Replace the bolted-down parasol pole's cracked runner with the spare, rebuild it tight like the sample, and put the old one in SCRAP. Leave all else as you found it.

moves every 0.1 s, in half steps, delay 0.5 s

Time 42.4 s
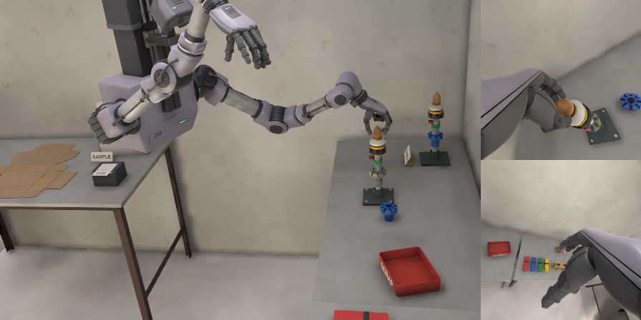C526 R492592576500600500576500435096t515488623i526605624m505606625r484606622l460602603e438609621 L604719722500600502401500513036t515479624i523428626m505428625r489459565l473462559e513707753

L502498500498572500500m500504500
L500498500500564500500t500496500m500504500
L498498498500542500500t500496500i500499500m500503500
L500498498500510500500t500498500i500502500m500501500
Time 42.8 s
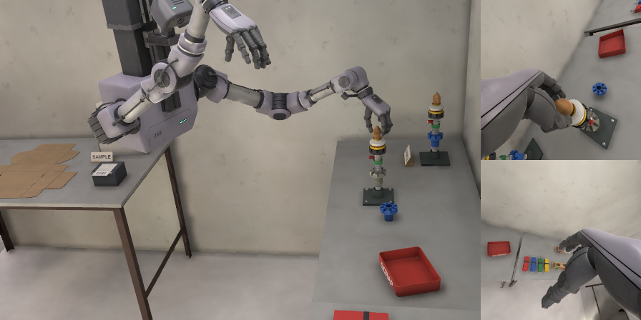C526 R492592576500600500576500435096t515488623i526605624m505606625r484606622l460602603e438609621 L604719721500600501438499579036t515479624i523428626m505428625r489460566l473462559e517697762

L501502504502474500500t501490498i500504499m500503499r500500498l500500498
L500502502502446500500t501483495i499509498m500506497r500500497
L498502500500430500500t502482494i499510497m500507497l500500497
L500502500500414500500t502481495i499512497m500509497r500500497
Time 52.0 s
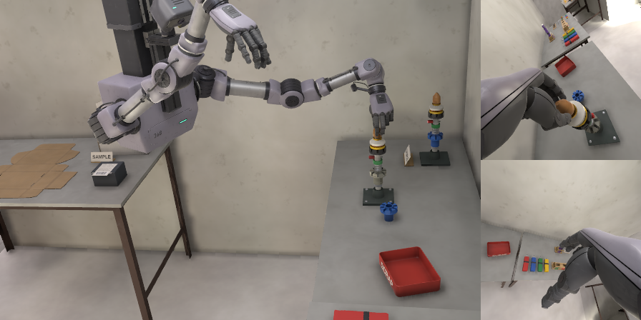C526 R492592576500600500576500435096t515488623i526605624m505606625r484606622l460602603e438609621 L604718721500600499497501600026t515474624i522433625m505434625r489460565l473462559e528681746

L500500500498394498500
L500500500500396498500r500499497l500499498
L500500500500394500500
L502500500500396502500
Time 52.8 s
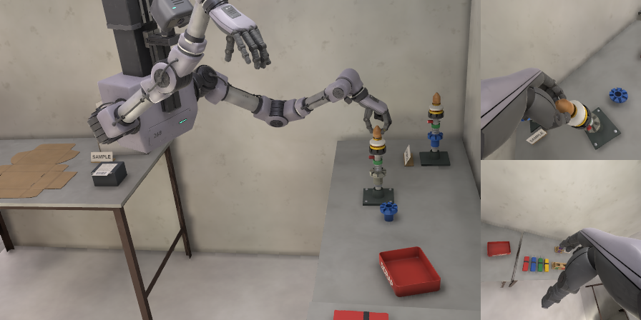C526 R492592576500600500576500435096t515488623i526605624m505606625r484606622l460602603e438609621 L604718722501600500403501523023t515473624i522434625m505436625r488459558l473462554e513705757

L500500500502400502500t502489498i500505499m500503499
L500500500502414502500t501497500i500501500m500501500
L500500500500430502500t501500500i500499500m500500501r500500501l500501501
L500500500500436502500t501500500m500499500
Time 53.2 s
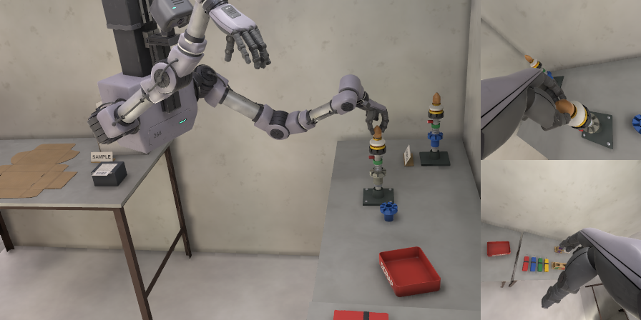C526 R492592576500600500576500435096t515488623i526605624m505606625r484606622l460602603e438609621 L604718722501600499414500448023t515474624i522434625m505436625r488458556l472461552e514707735

L500500498500460502500i500498500m500499500
L500500498500492502500t501500500m500499500
L498502500500530502500t501503499i500496500m500497499
L498500500500558500500t500504499m500496499
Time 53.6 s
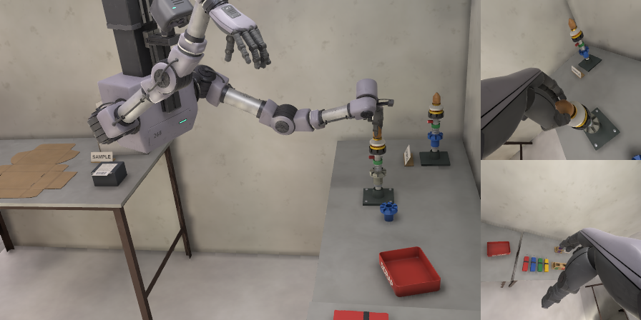C526 R492592576500600500576500435096t515488623i526605624m505606625r484606622l460602603e438609621 L604718722501600500469500405025t514475624i522434625m505436625r488457556l472460551e520693718

L498502500500572500500
L500502502500584500500t500501500m500497500r500502504l500501503
L502500500500598500500t500499501i500499500m500498501r500502506l500501505
L498500500500604500500r500502507
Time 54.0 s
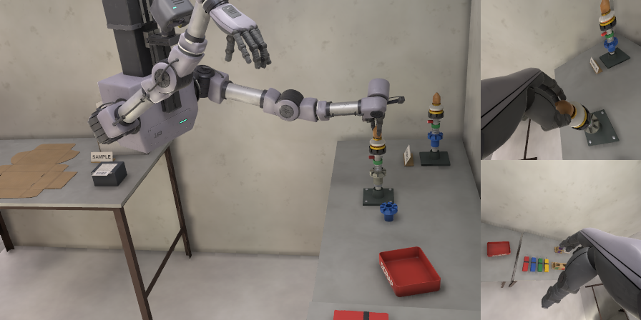C526 R492592576500600500576500435096t515488623i526605624m505606625r484606622l460602603e438609621 L604718722500600500497500400028t514476625i522433625m505434625r488457556l472461552e524679712

L500500500498606500500r500501505l500501505
L500498500498606500500r500500504
L502498500498604500500r500500502
L500500500498604500500
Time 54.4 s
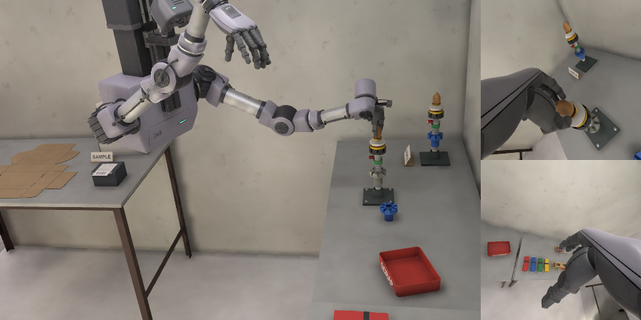C526 R492592576500600500576500435096t515488623i526605624m505606625r484606622l460602603e438609621 L604718722500600500449500414035t515480624i523429625m505430624r488458557l473461552e518698722

L500498500498604500500
L500498500498604500500
L502498500496602501500
L502498502496604503500
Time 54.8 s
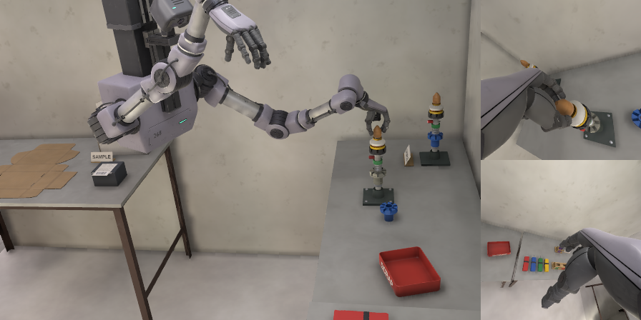C526 R492592576500600500576500435096t515488623i526605624m505606625r484606622l460602603e438609621 L604718721500600501403500475035t515479625i523429625m505429625r489460565l473463558e513708742

L504496501498604502500t500497500i500501500m500502500
L504496499498590500500t500494500i500504500m500505500
L502498498498574500500t500494500m500505500
L498500500498566500500i500504500m500504500
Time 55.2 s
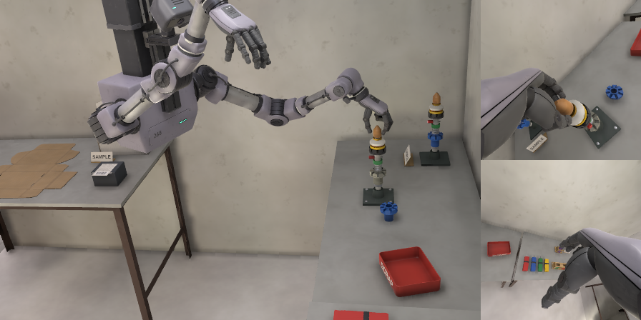C526 R492592576500600500576500435096t515488623i526605624m505606625r484606622l460602603e438609621 L604718721500600502413499550035t515479625i523429625m505429625r489460566l473463559e514702761

L498498498500544500500t500496499i500501500m500501500
L498498498502518500500t501489497i500504499m500504498r500500498l500499499
L498502500t502481494i500507498m500507497r500500497l500500497
Lt502481494i499508498
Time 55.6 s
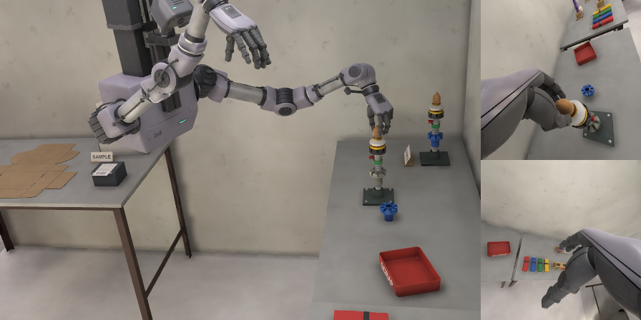C526 R492592576500600500576500435096t515488623i526605624m505606625r484606622l460602603e438609621 L604718721500600500468500595031t515476625i523430625m505430625r489460566l473463559e523690755

L500500498500498500500t502480494i499509498m500509497r500500497l500500498
L500500498500496500500r500500497l500500498
L500500498500492500500m500509497l500500498
L502502500500470500500r500500497l500500498
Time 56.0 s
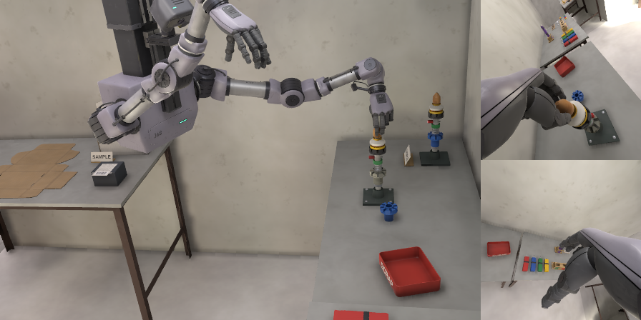C526 R492592576500600500576500435096t515488623i526605624m505606625r484606622l460602603e438609621 L604718721500600500501500600026t515474625i522432625m505434625r489460565l473463559e528679745

L502502502500446500500t503482495i499507498m500507497l500499498
L500502500500430500500t502484496i500506498m500506498r500499497l500499498
L500502500500416500500t502485496l500499498
L500502500500400500500t502486496m500505498l500499498
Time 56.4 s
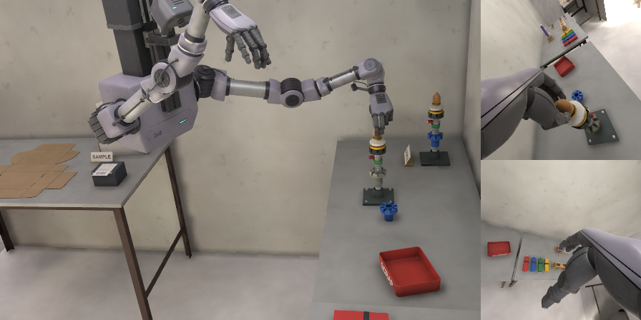C526 R492592576500600500576500435096t515488623i526605624m505606625r484606622l460602603e438609621 L604718721500600500500500600024t514472624i522433625m505434625r489460561l473462556e528679745

L500502500500394498500t502485496m500506498r500499499
L502500500500392498500t502484496i499507499m500507498l500499499
L502500500500394498500t502482494i499508498r500499499l500499499
L502500500500394498500t502481494m500508497r500499499
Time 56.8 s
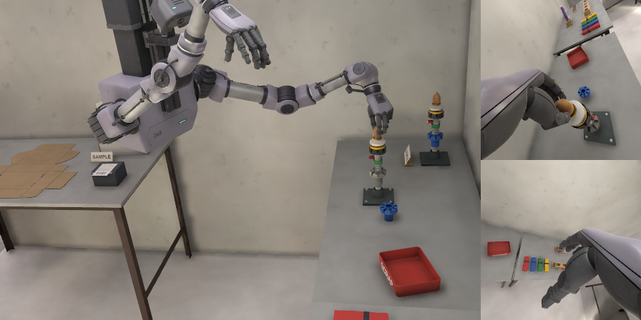C526 R492592576500600500576500435096t515488623i526605624m505606625r484606622l460602603e438609621 L604718721500600500467499594024t515472624i522433625m505435625r489460558l473462553e522690756

L502502500500394498500t502482495m500507498
L502500502502392500500t502483496i499507499m500506498
L500500502502392500500t502483495
L500500502502394500500i500506498
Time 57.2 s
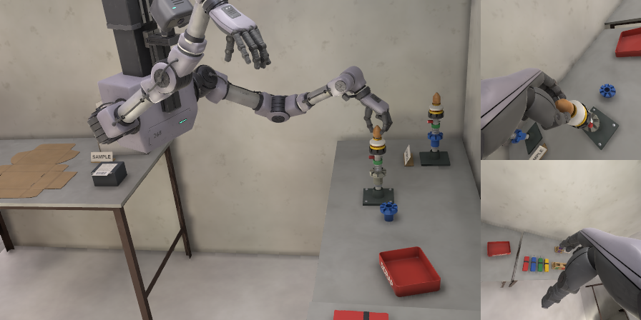C526 R492592576500600500576500435096t515488623i526605624m505606625r484606622l460602603e438609621 L604718721499600500412499547024t515473624i522433625m505435625r488458557l472461551e515702761

L500502502502392500500t502485496i500505498m500505498
L500500500502394502500t502489498i500503499m500503499
L500500500504412501500t501496499i500501500m500501499
L500500502504426499500t501500500i500500501m500501500
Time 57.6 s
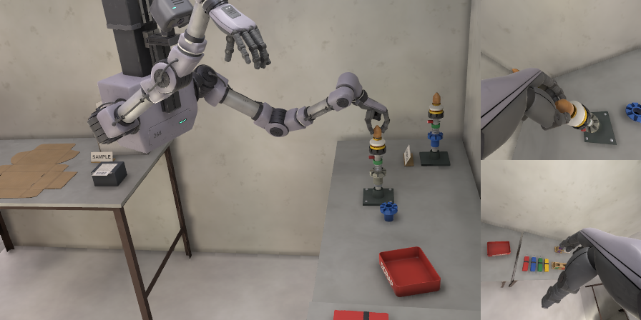C526 R492592576500600500576500435096t515488623i526605624m505606625r484606622l460602603e438609621 L604718721500600499404499471024t515473624i522434625m505435625r488457556l472460551e514708742

L500500502502434500500t500501500m500499500
L500500502500454500500i500499500
L500500500500484500500t501500500m500499500
L498502500500518500500t501502500i500497500m500497500
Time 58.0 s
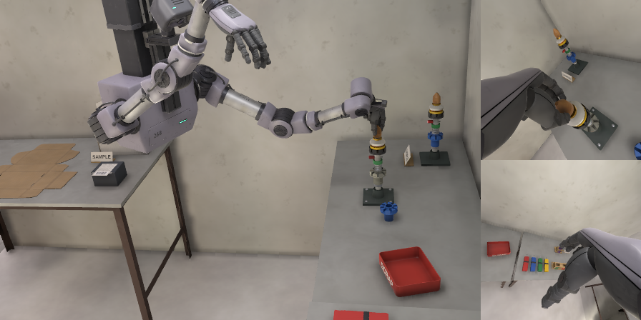C526 R492592576500600500576500435096t515488623i526605624m505606625r484606622l460602603e438609621 L604718721500600499452499412024t514473624i522434625m505435625r488457556l472460551e518697721

L498502500500550500500t501504500i500496500m500496500r500501502l500501502
L498502502500568500500m500496500r500502506l501502505
L500502502500582500500t500501500i500498500r500502508l501503506
L502500502500596500500r500502506l500502505
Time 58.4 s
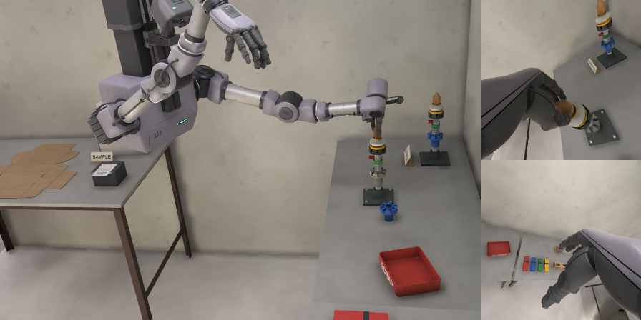C526 R492592576500600500576500435096t515488623i526605624m505606625r484606622l460602603e438609621 L604717721500600500497500400028t514476625i522433626m505434625r488457556l472460551e524679712

L500500500500604500500m500499500r500501505l500500504
L500500500500604500500
L500500500500606500500
L500498500498606500500l500500501
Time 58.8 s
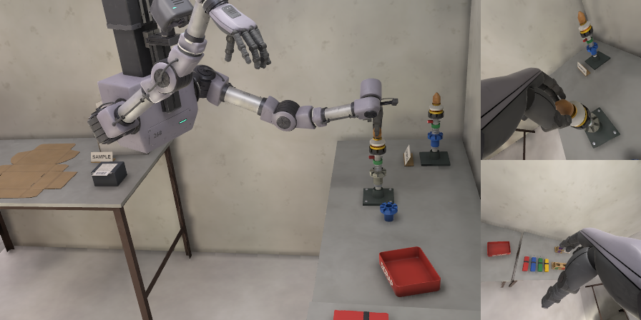C526 R492592576500600500576500435096t515488623i526605624m505606625r484606622l460602603e438609621 L604718721500600500468500405034t515479625i523429625m505430625r488458558l473461553e520692717

L500498500498604500500
L502498500498604500500
L502498500496604501500
L502498502496604501500
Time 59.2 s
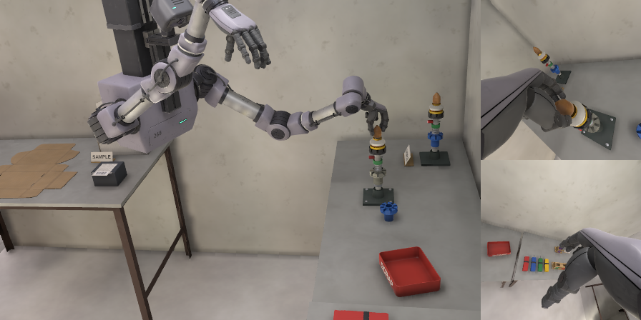C526 R492592576500600500576500435096t515488623i526605624m505606625r484606622l460602603e438609621 L604718722500600500413500451035t515478625i523429625m505428625r489460565l473462558e514707734

L502498502496604501500
L502498502498602502500t500498500i500501500
L502498500498594500500t500495500i500504500m500504500
L502498498498578500500t500494500i500505500
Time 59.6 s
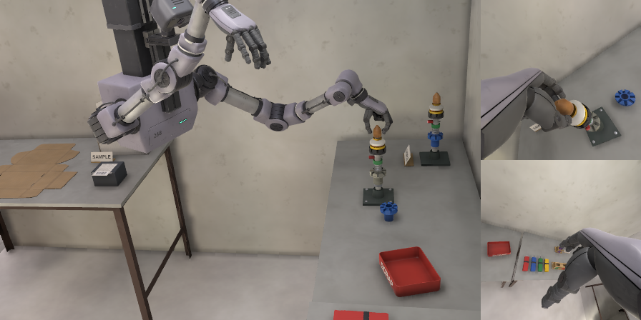C526 R492592576500600500576500435096t515488623i526605624m505606625r484606622l460602603e438609621 L604718721500600502404500527035t515478625i523428625m505428625r489460566l473462559e514705757

L500500500500568500500i500505500m500504500
L498498498500550500500t500498499i500501499m500499500
Lt501491498i500504499m500502499r500500499l500500499
L500500502502486500500t502483495i500507498m500505498r500500497l500500497
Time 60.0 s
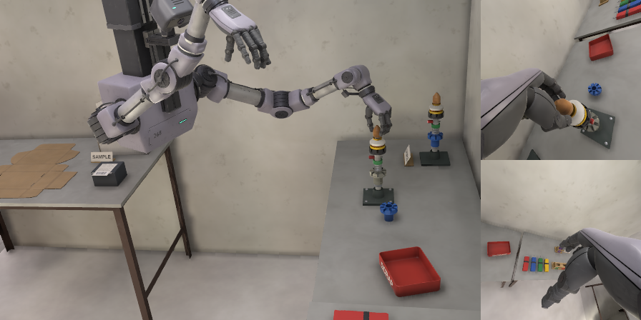C526 R492592576500600500576500435096t515488623i526605624m505606625r484606622l460602603e438609621 L604718722500600501450499586035t515478625i523429625m505428625r489460566l473462559e520694760

L502502502502452500500t502479494i499509498m500508497
L500502500500434500500i499510497r500500497
L500500500500420500500i499511497m500506498r500500497l500500498
L500500500500406500500l500500498
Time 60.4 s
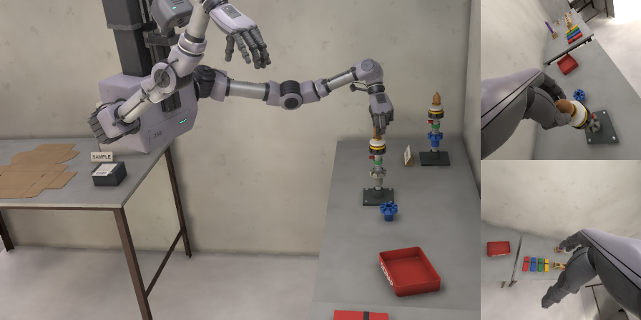C526 R492592576500600500576500435096t515488623i526605624m505606625r484606622l460602603e438609621 L604718721500600499497501600028t515475625i522433626m505432625r489460566l473462559e528681746

L500500500500396498500t503481494r500500497l500500498
L502500500498396498500r500499497l500499498
L502500500498396498500
L502500500500392500500r500499498l500499498
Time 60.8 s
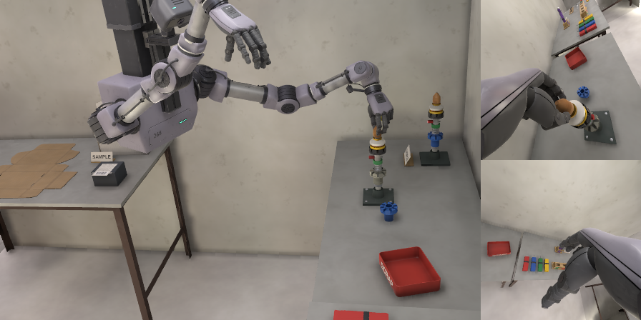C526 R492592576500600500576500435096t515488623i526605624m505606625r484606622l460602603e438609621 L604718722500600501471499596023t514472624i522433625m505434624r489460563l473462556e523690755

L502500500502392500500
L502500500502394500500
L502500500502394500500r500499499l500499499
L502500502502394502500
